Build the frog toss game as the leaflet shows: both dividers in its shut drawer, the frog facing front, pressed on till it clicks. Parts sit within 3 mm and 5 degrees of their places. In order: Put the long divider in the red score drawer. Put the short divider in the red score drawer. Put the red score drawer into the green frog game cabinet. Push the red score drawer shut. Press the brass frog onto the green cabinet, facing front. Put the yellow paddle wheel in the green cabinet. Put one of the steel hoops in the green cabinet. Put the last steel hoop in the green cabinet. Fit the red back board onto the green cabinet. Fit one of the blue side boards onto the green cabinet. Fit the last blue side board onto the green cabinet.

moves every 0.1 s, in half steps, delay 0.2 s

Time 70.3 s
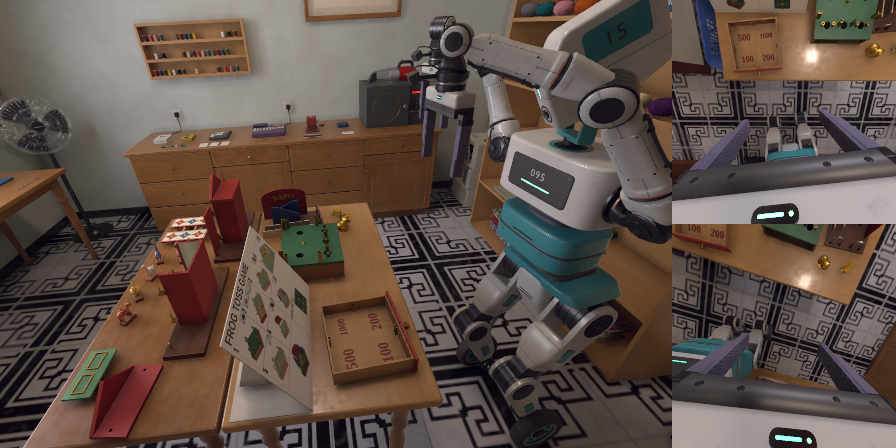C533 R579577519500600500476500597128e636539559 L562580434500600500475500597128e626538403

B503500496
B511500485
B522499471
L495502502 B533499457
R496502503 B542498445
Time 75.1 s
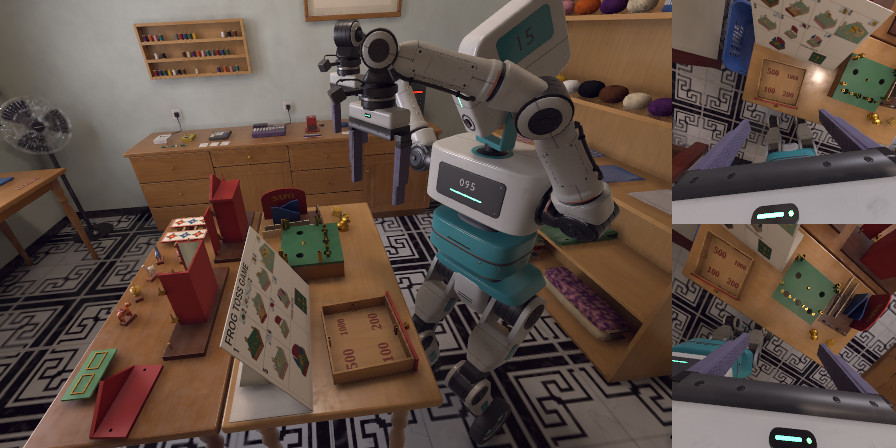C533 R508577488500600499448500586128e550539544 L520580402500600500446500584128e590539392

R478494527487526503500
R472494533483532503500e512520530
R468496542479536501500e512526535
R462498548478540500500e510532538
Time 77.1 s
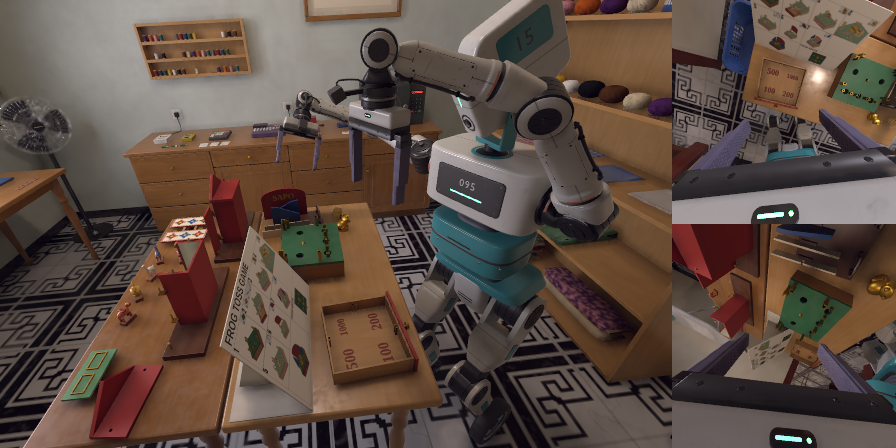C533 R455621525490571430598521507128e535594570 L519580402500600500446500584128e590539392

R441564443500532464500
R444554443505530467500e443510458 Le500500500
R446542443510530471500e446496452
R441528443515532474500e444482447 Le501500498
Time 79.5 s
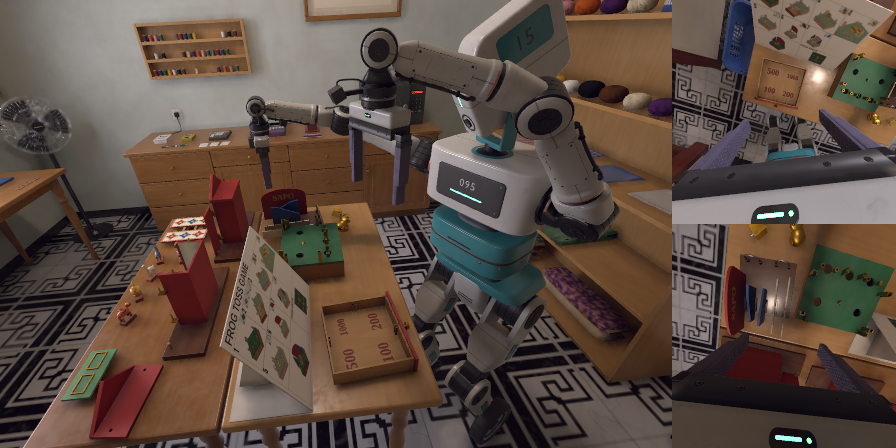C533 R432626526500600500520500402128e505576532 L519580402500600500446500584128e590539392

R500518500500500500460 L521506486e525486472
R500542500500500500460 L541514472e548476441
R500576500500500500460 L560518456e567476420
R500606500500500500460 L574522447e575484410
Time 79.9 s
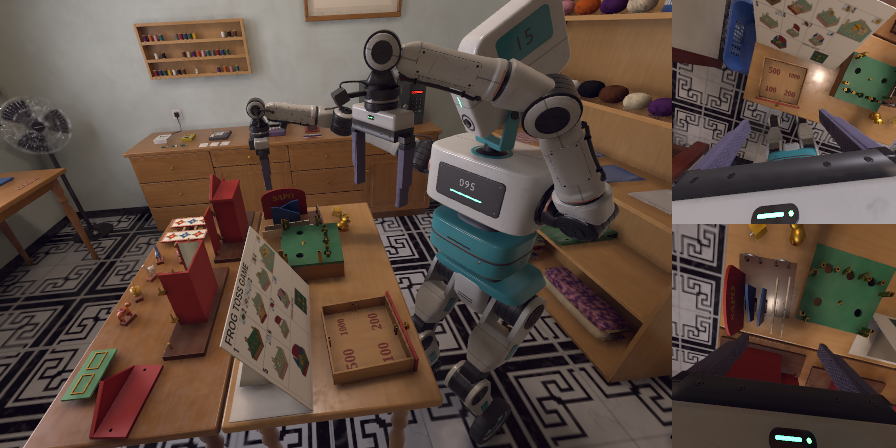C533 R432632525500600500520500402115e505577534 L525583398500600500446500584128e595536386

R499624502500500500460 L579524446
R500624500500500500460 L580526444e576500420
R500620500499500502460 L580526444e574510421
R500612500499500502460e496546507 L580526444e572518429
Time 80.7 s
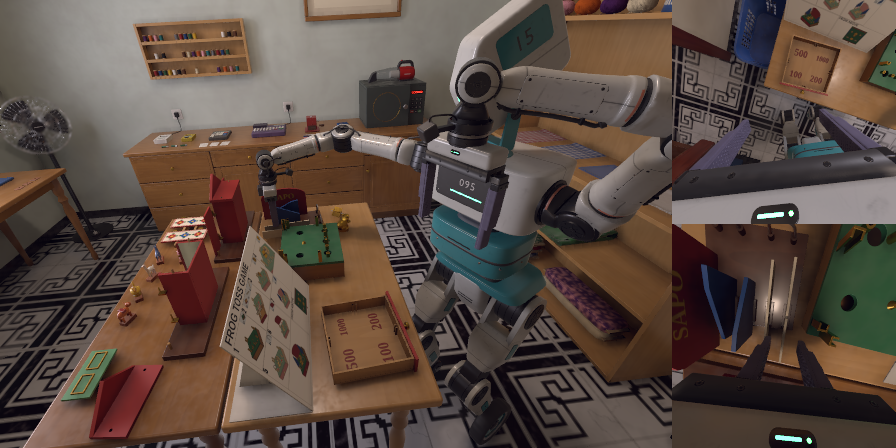C533 R432676526500600500520500402048e504594540 L558593375499600500446499584128e629540352

R500500500 L580524444
L579526441
L580526444
L579526446
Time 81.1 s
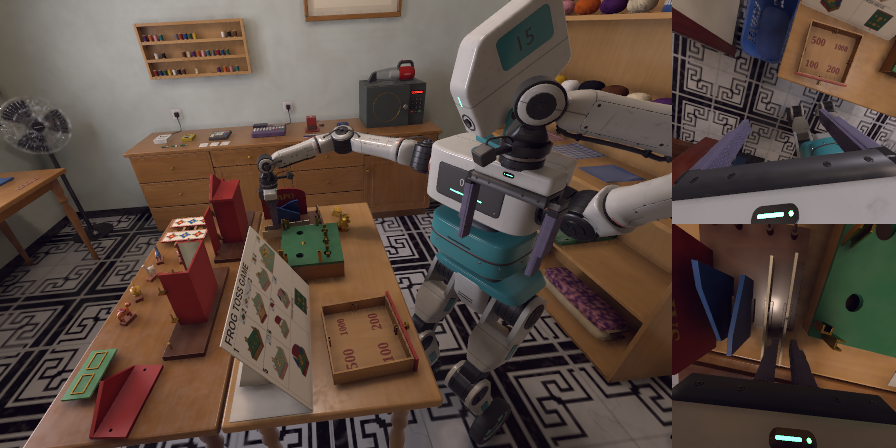C533 R432677526500600500520500402020e504595540 L575598363499600500446499584128e645551340

L580524444
L576524447
L562520457
L543514468
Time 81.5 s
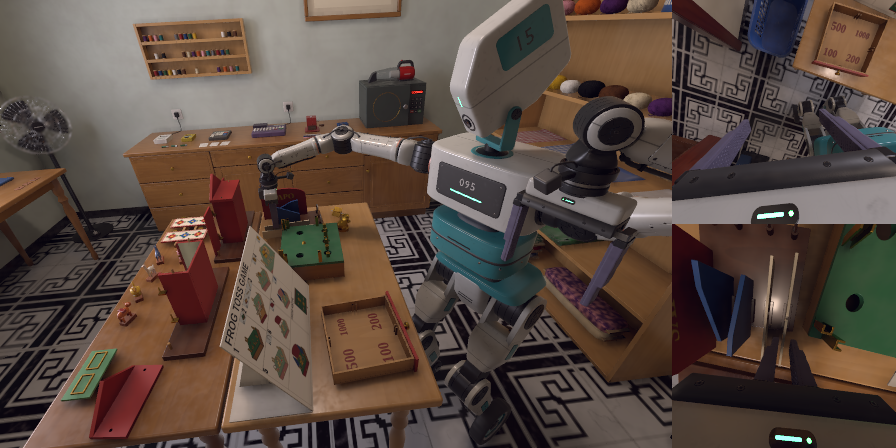C533 R432677526500600500520500402020e504595540 L593604351499600500446499584128e660567334

L522506484
hold
L500498500
hold
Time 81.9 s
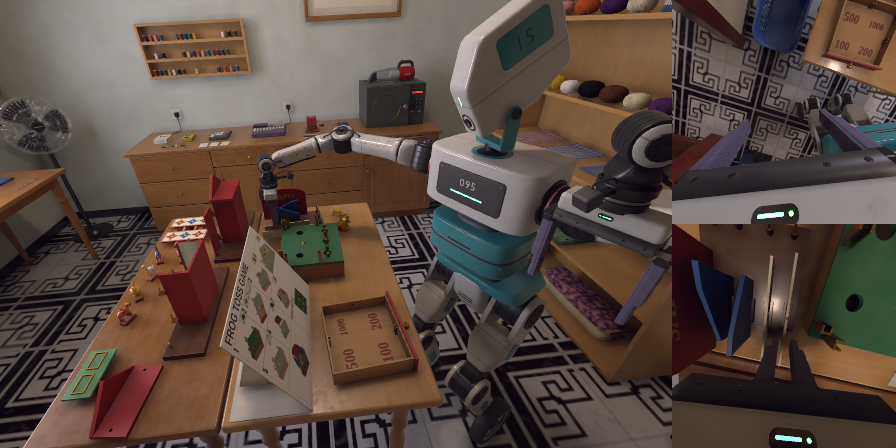C533 R432677526500600500520500402020e504595540 L599606347500600500446500584128e664573333

hold
hold
R502522501
R501542503
R501548503
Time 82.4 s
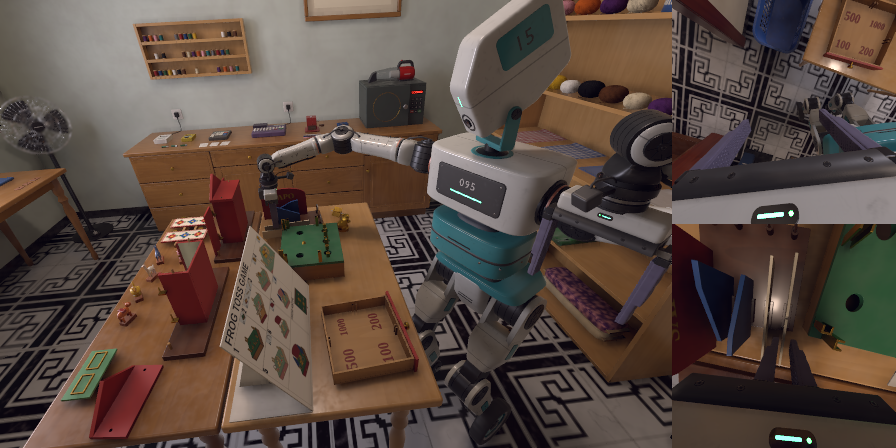C533 R432678526500600500520500402020e504595540 L599606347500600500446500584128e664573333

R500542500500498500480
R500526500
R500510500500500500500
hold
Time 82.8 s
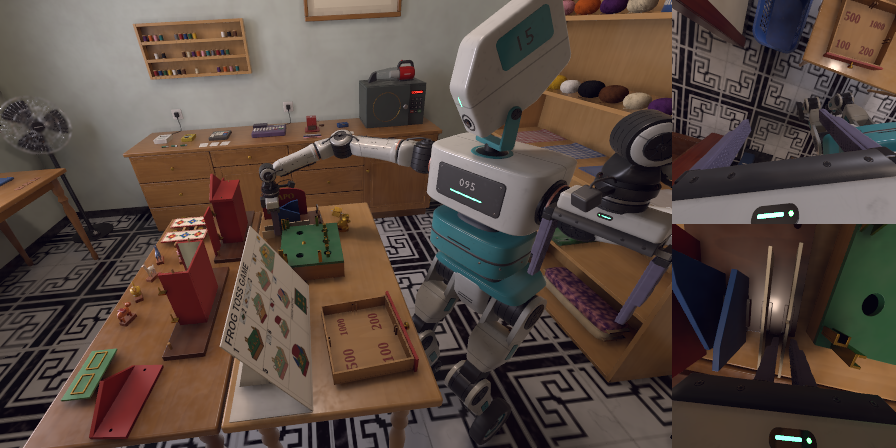C533 R432687526500600500521500402020e503599538 L599606347500600500446500584128e664573333

hold
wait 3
R500472500
R500444500
R500418500
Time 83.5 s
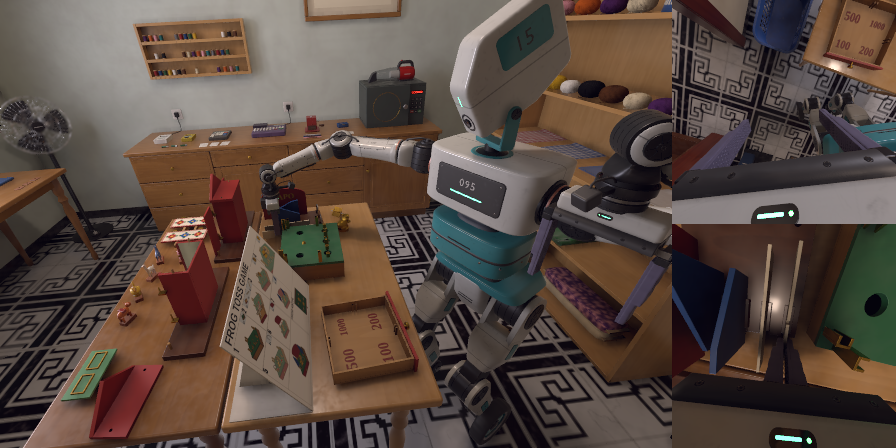C533 R432687526500600500521500402003e504598539 L599606347500600500446500584128e664573333

R500404500
R502398501
R502402501
R500418500
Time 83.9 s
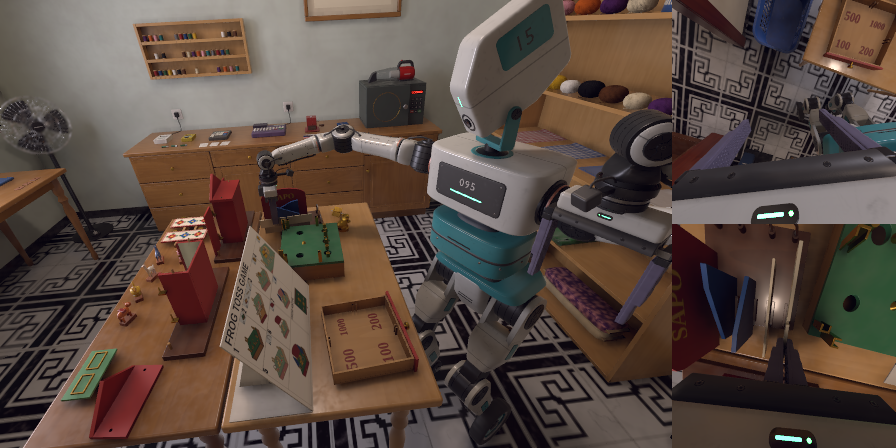C533 R432668526500600500521500402003e506591541 L599606347500600500446500584128e664573333

R500440500
R501470498
hold
R500500500
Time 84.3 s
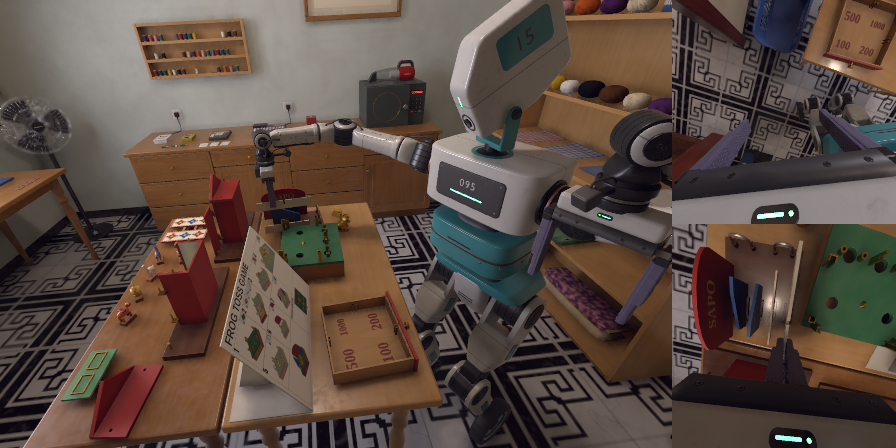C533 R432652526500600500520500402003e506587541 L599606347500600500446500584128e664573333

hold
R501498498
R508486484500494500500e504486502
R521474463500488500500
R539482432500480500500
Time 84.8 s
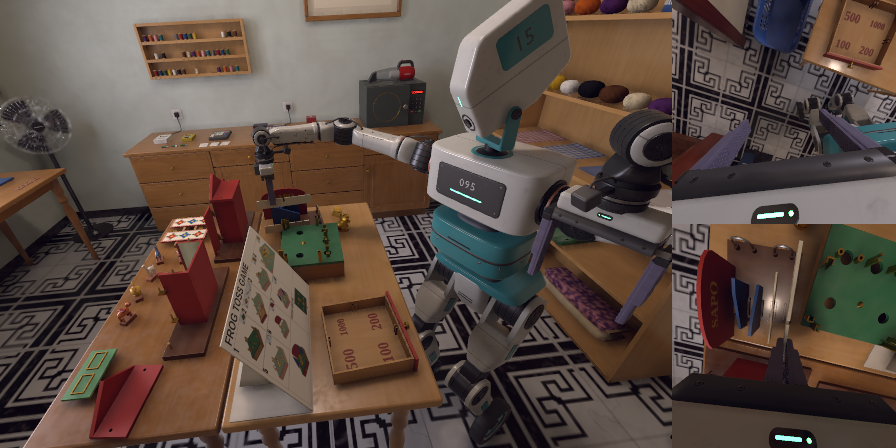C533 R432651526500600500521500402003e506586541 L599606347500600500446500584128e664573333

R554500406498472499500
R561510392499466497500
R563514388499466497500
R564514387498466499500
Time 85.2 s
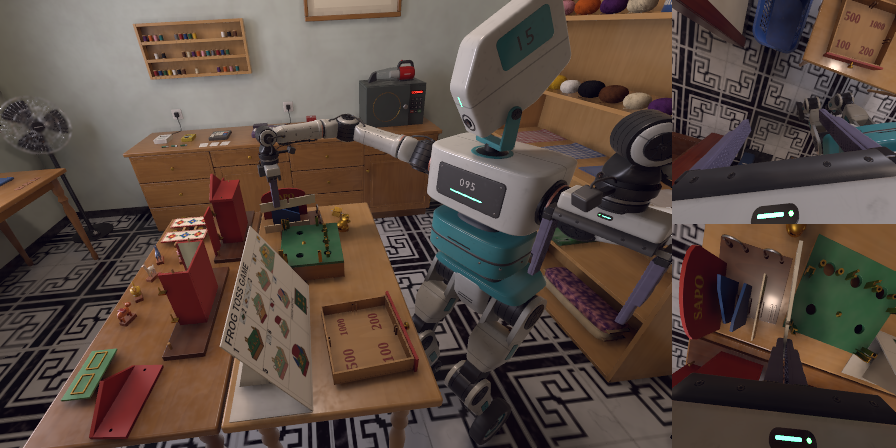C533 R442649510500600500538501407003e508585544 L599606347500600500446500584128e664573333

R564514387498464499500e490488479
R564514387498464499500e485482468
R563514388499466497500
R565514389499466497500
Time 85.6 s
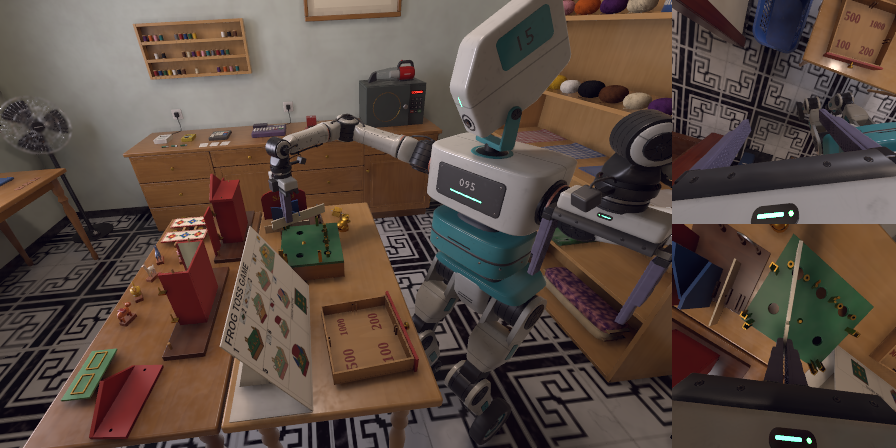C533 R456652485499600501561501421003e506583539 L599606347500600500446500584128e664573333

R563514388498466499500
R563514388498466499500
R563514388498466499500e478486424
R563514388498466499500e481484417
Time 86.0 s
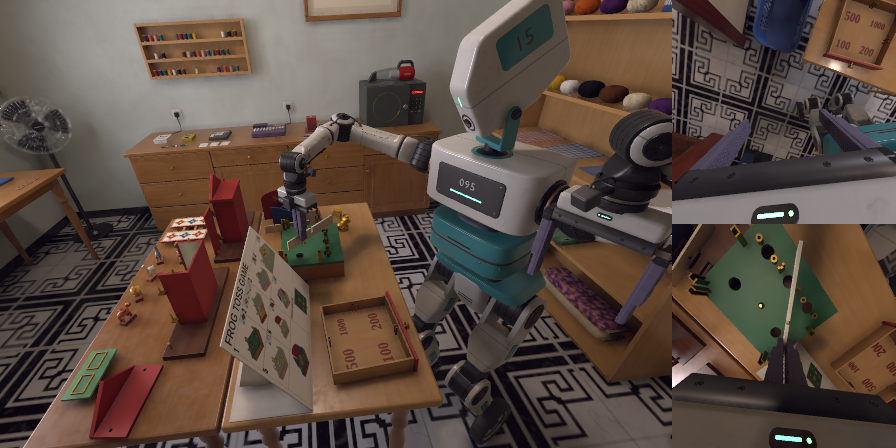C533 R470655461500600501579500439003e501581526 L599606347500600500446500584128e664573333

R563514388498464499500e484490411
R563514388498464499500e489496407
R562512390498466499500
R562512390497466501500
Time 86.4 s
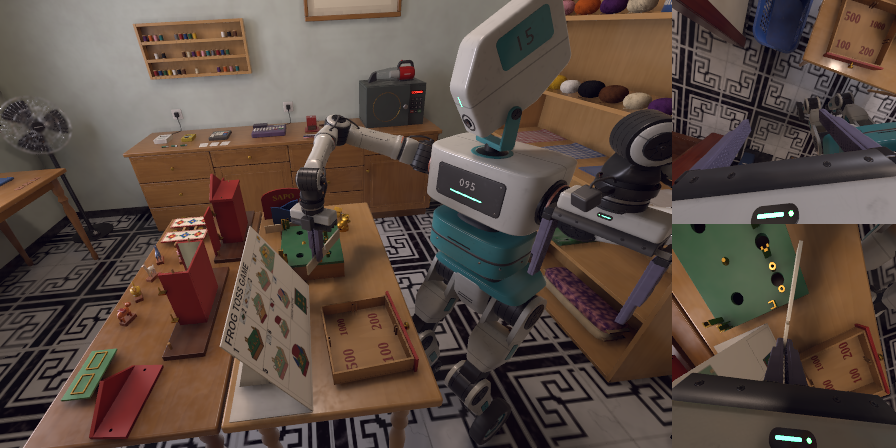C533 R484658437501600501593500462003e498578506 L599606347500600500446500584128e664573333

R562514390499466502500
R562514390500466500500
R563512388498466499500
R562514390497466501500e533514394
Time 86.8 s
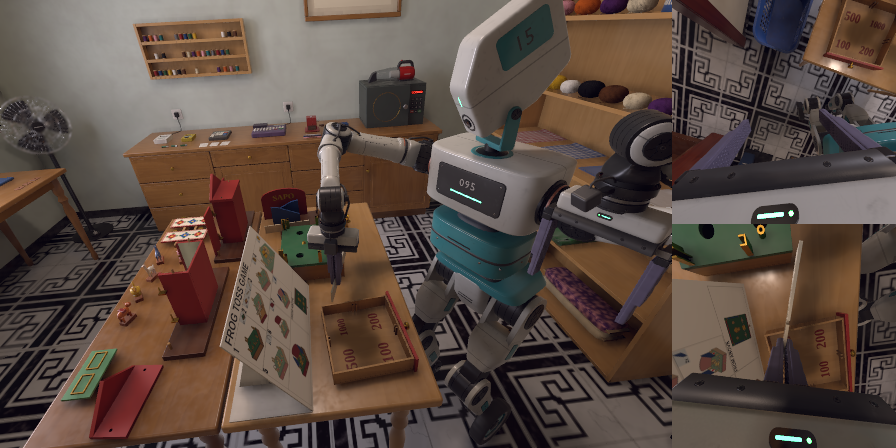C533 R498661413500600501599500487003e499580483 L599606347500600500446500584128e664573333

R559518396497468501500e541516397
R547532416498474499500
R531546442498482499500
R514554471497492501500
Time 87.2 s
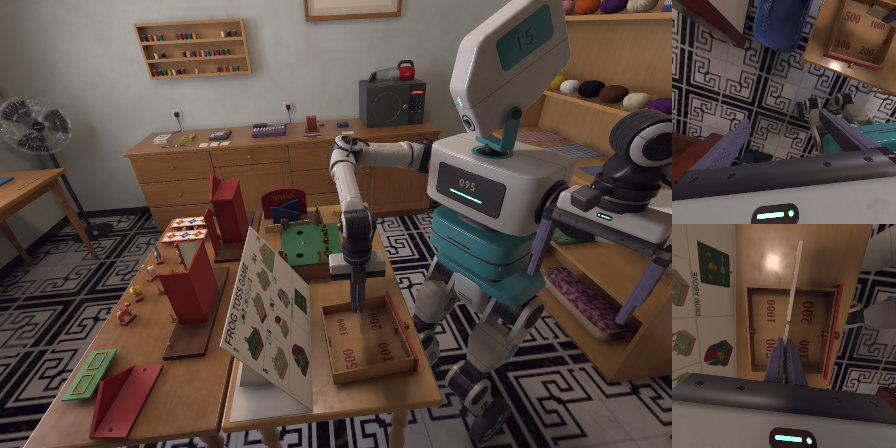C533 R513666388501600501599499514003e508585461 L599606347500600500446500584128e664573333

R504550491
R500530500
R500510500500500500500
hold
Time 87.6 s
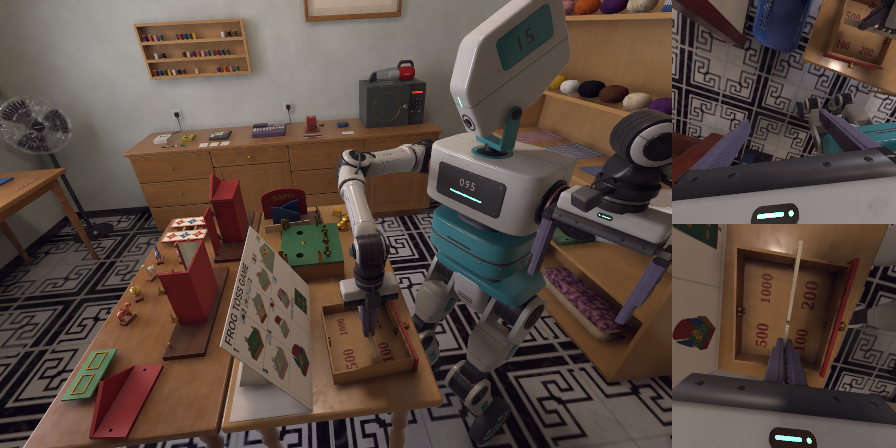C533 R515676384500600500598500518003e509590457 L599606347500600500446500584128e664573333

hold
hold
R496500500504500502500
R495500497506500501500
R495500497506500501500
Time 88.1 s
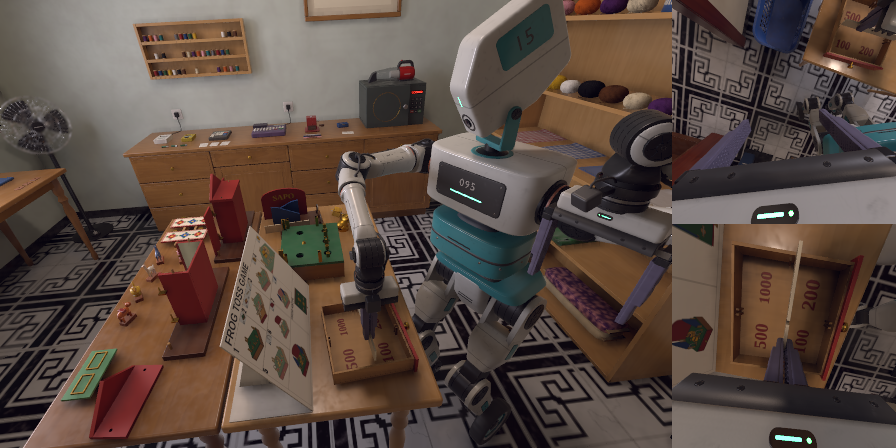C533 R515676384500600500598500518003e510591456 L599606347500600500446500584128e664573333

R495502497506500501500
R498510499
R500516500502500501500
R499512497
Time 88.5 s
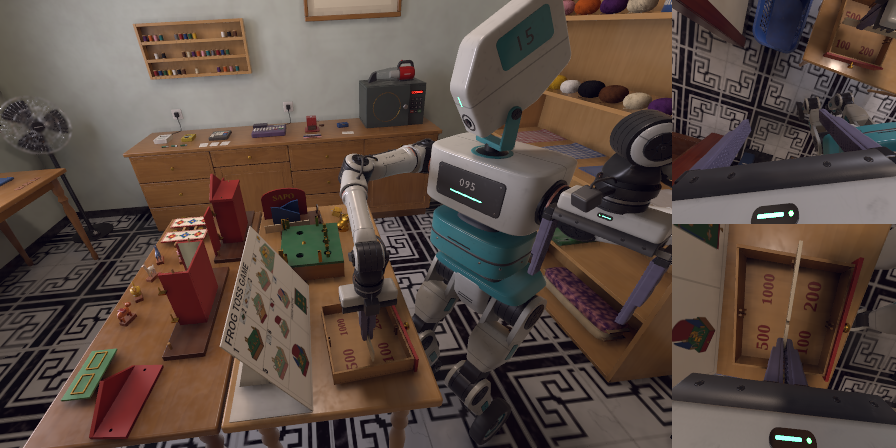C533 R513676383499600505598500518003e512592453 L599606347500600500446500584128e664573333

R499504493
R501502494496500500500
R502504496494500499500
R501504498492500498500
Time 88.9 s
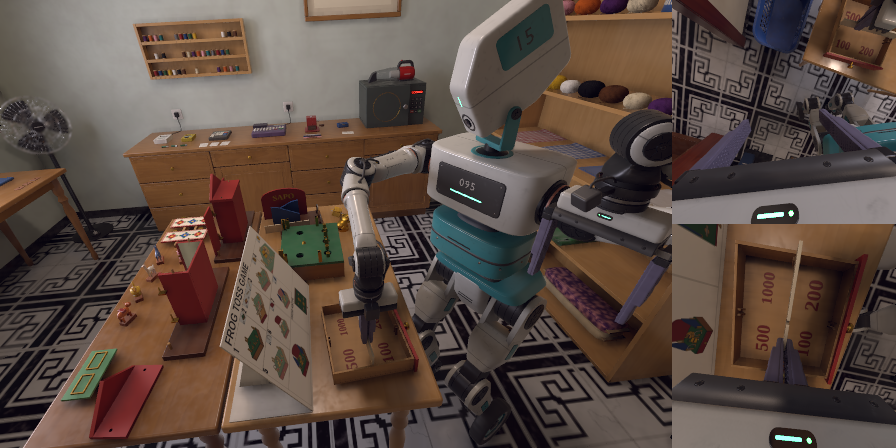C533 R513678383499600505598500518003e512593453 L599606347500600500446500584128e664573333

R500504500494500499500
hold
R500500500
hold
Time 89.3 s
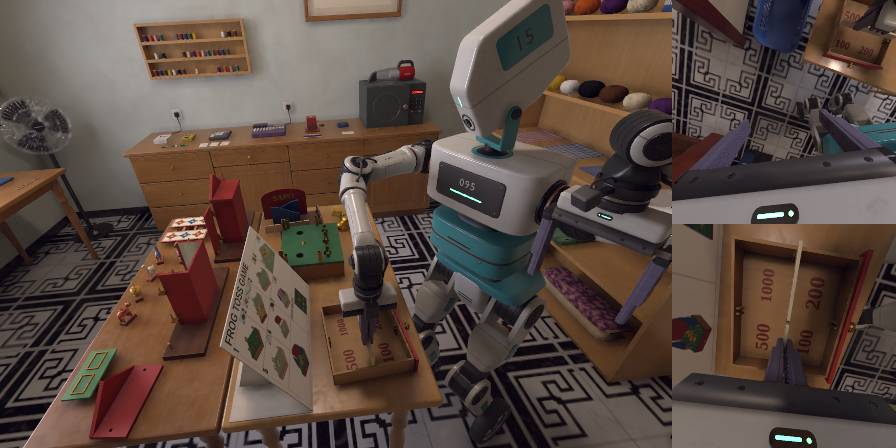C533 R514679383500600500598500518003e510593455 L599606347500600500446500584128e664573333

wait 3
R500502500
R500508500
R500516500
R500512500
hold
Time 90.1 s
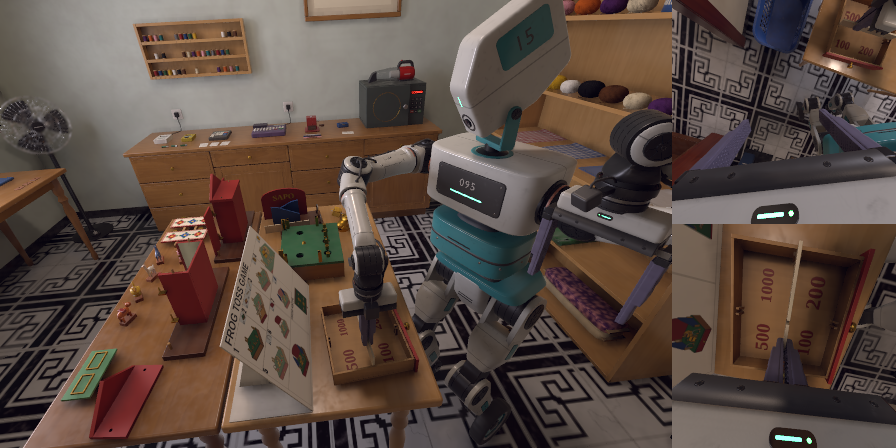C533 R514680382500600500598500518004e510594455 L599606347500600500446500584128e664573333

hold
R500500500
R500494500
R500492500500502500500
R500494500500504500500
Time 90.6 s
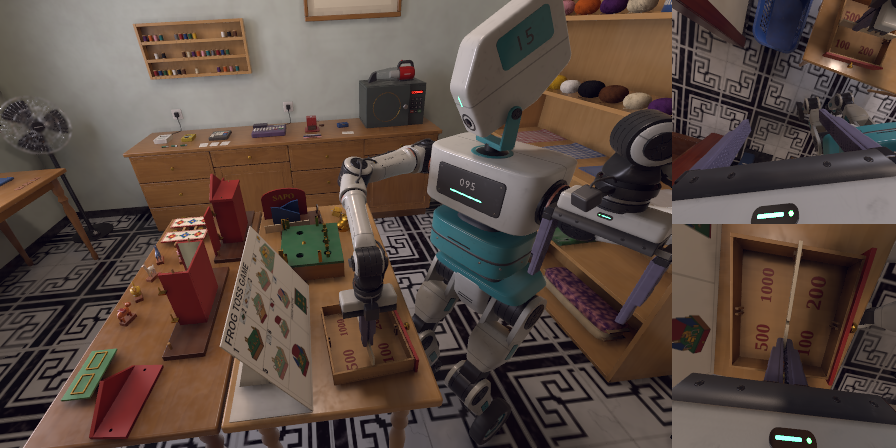C533 R514680382500600500598500518003e510594455 L599606347500600500446500584128e664573333

hold
R500500500500496500500
hold
hold
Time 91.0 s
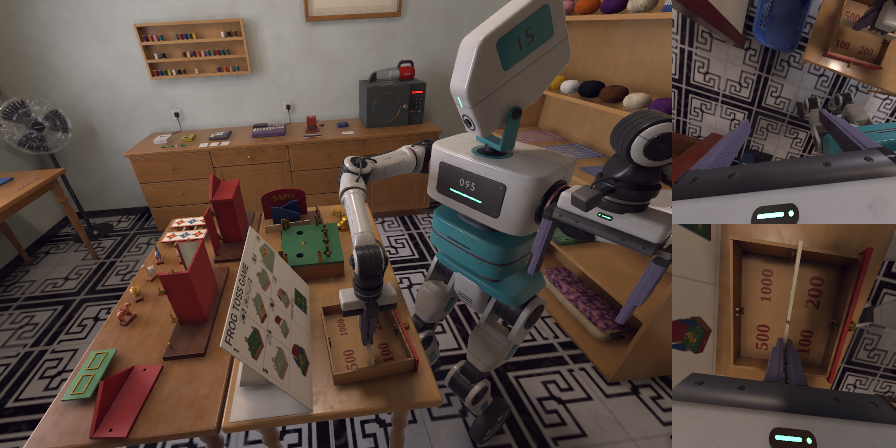C533 R513679382500600500599500516003e510593455 L599606347500600500446500584128e664573333

hold
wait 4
R500508500
R500516500
hold
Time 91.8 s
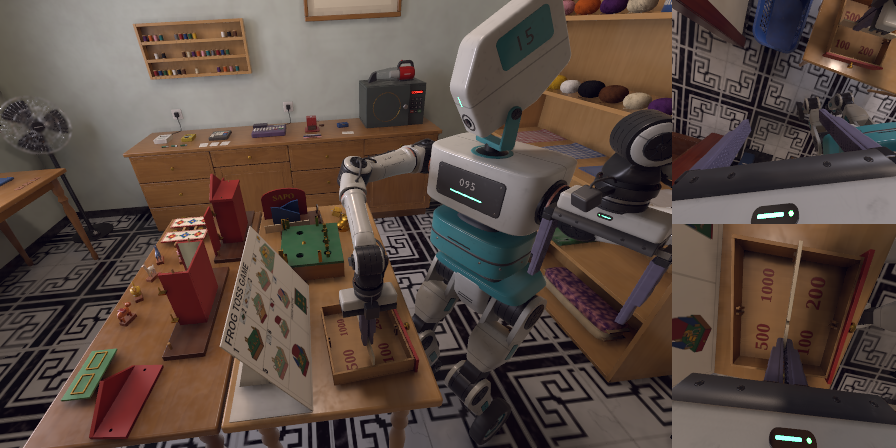C533 R514680383500600500598500518004e510594455 L599606347500600500446500584128e664573333

hold
hold
R500500500
R500494500
R500492500
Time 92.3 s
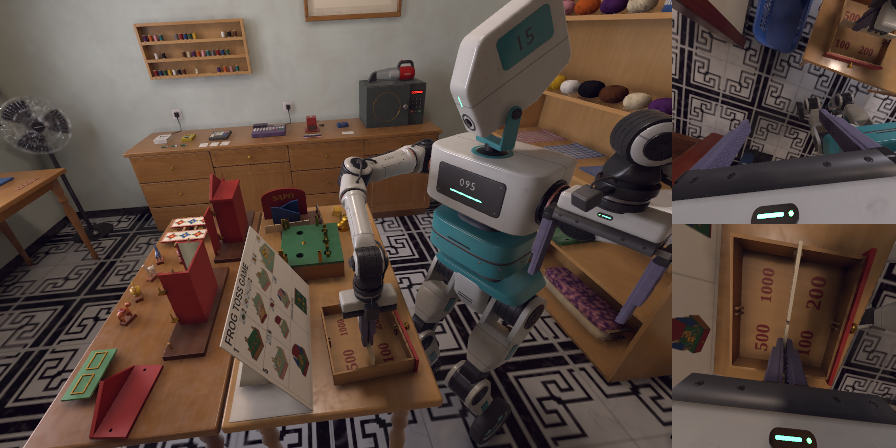C533 R514680382500600500598500518003e510594455 L599606347500600500446500584128e664573333

hold
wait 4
R502500501
R502508501
R500514500
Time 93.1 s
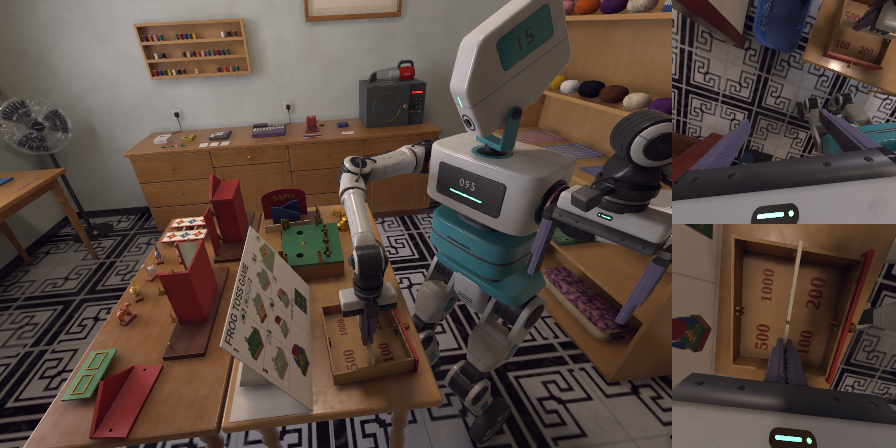C533 R514679383500600500598500518003e510593455 L599606347500600500446500584128e664573333

R500512500
hold
hold
hold
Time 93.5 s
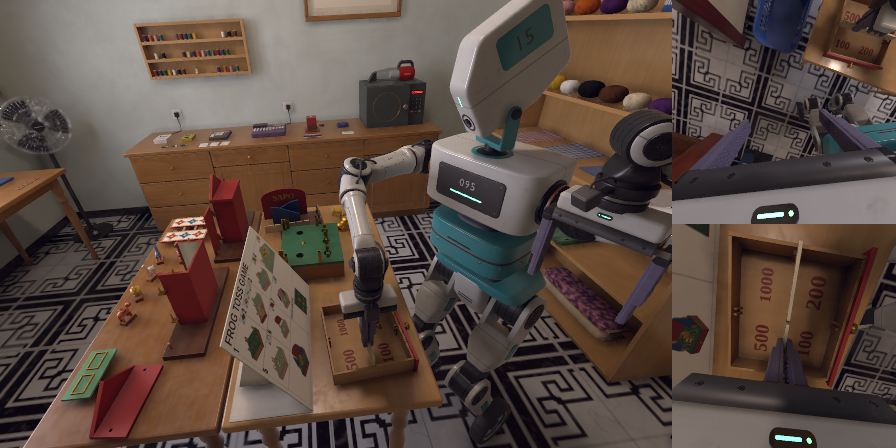C533 R514681383500600500598500518003e510594455 L599606347500600500446500584128e664573333

R501514498
R501526498
R503530499
R504526497500500500511
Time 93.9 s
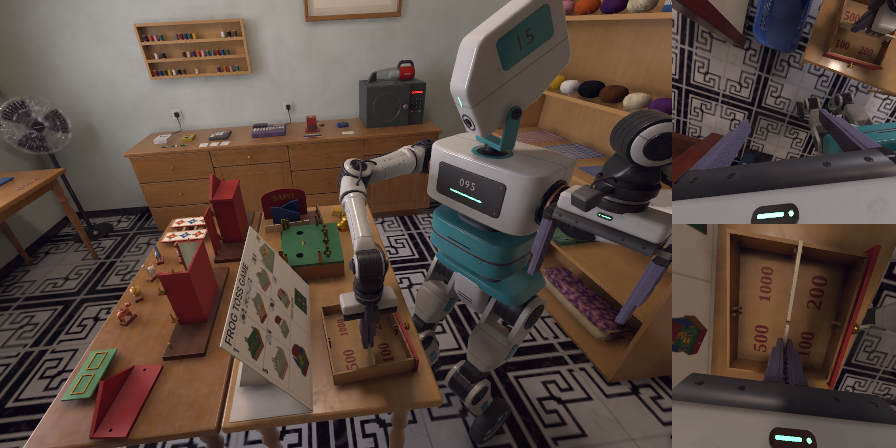C533 R514684383500600500598500518003e511596454 L599606347500600500446500584128e664573333

R504516497
hold
R500500500
hold
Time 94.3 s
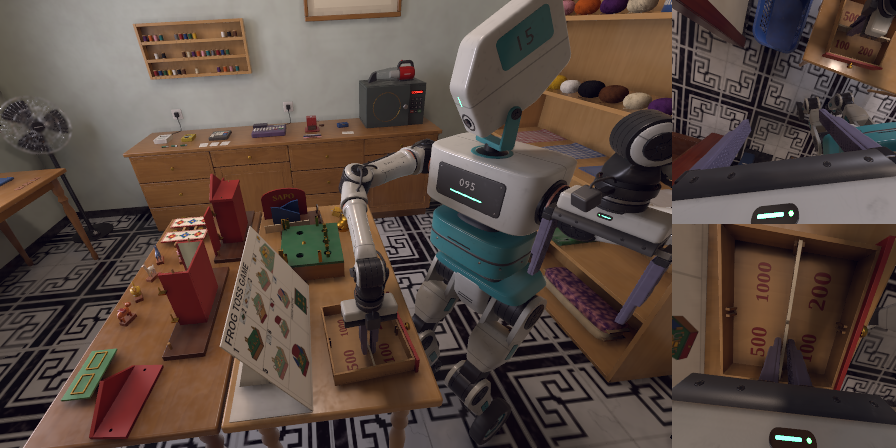C533 R514688382500600500598500518014e511598454 L599606347500600500446500584128e664573333

hold
R500472500
R499444502
R497424505498502499500
R492420516500504500505
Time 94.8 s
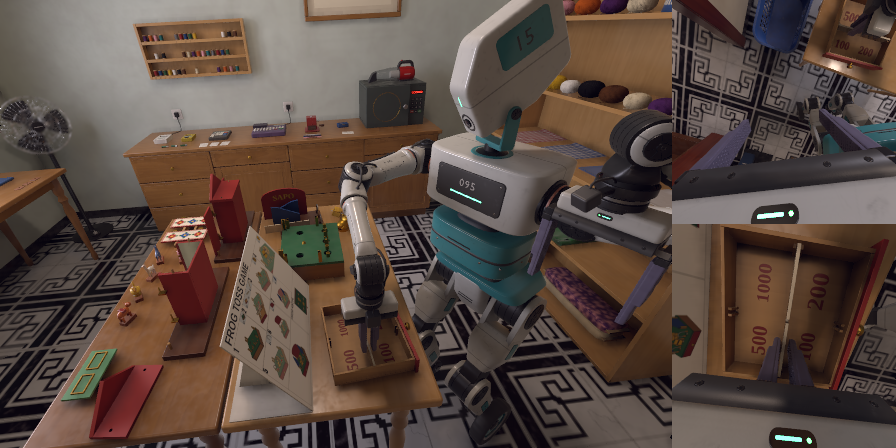C533 R514682382500600500598500518014e511595455 L599606347500600500446500584128e664573333

R475430546501512498500
R462448575501522498500e465454574
R448468599500528500500
R441482613502532501500
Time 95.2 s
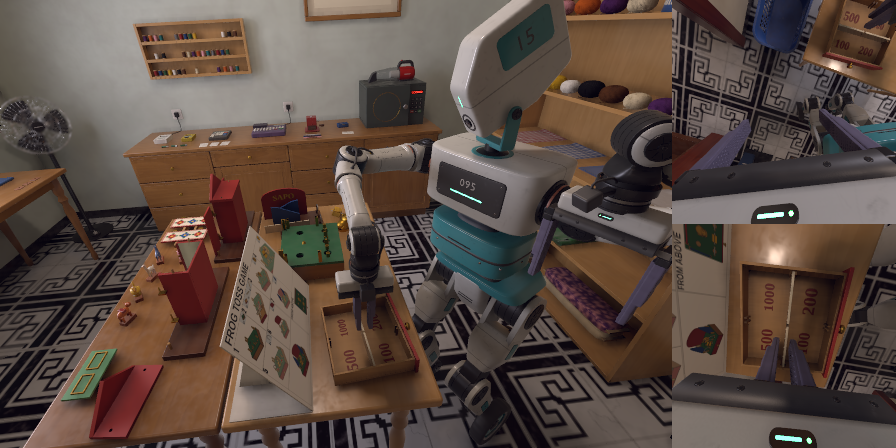C533 R509667391500600500600500509019e505585465 L599606347500600500446500584128e664573333

R439490617503534499500
R439490617501534498500
R438490619501534498500
R438490619503534499500e496490610
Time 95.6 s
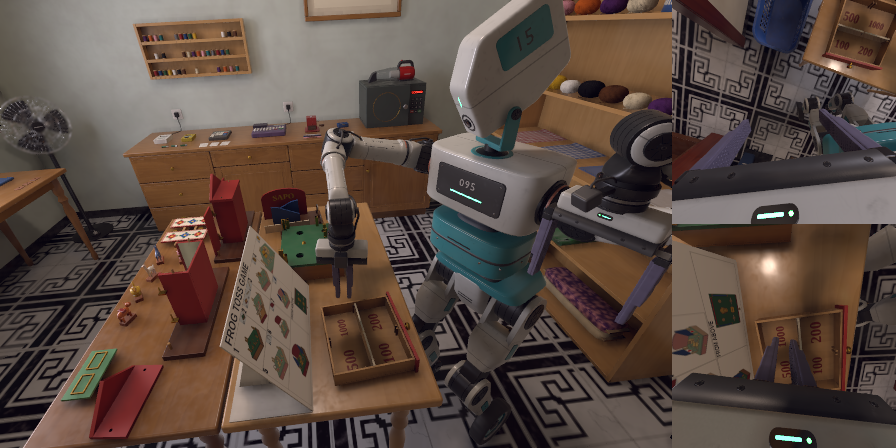C533 R496664416500600499599500484019e498581490 L599606347500600500446500584128e664573333

R439490617503534499500
R440488615502534501500
R441490618502532501500
R439488617502532501500
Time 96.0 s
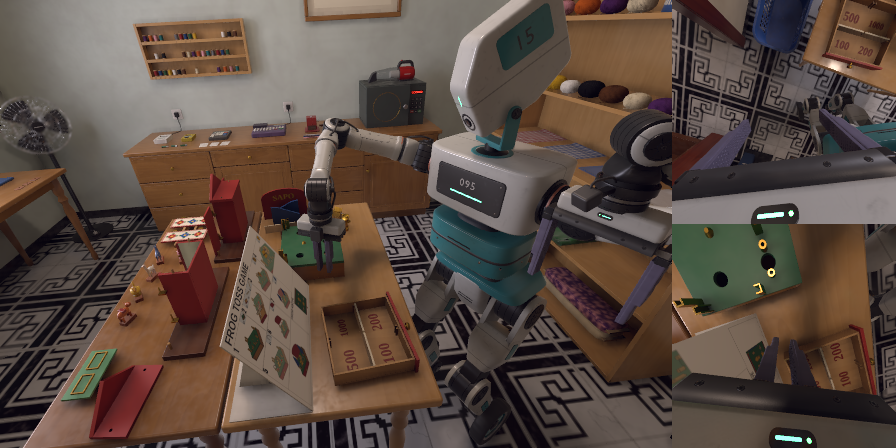C533 R482661442500600499591500459019e498580514 L599606347500600500446500584128e664573333

R439488617503534499500e526508582
R439488617501534498500e529508575
R439490617502534501500
R439490617502534501500
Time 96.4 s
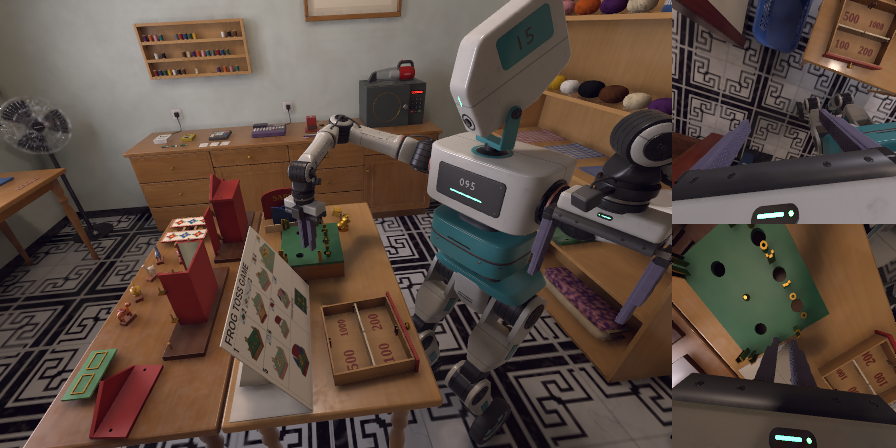C533 R467659471501600499576499435019e503582534 L599606347500600500446500584128e664573333

R440488615502532501500
R437488616502532501500
R437488616502534501500
R439488617502534501500e514504521
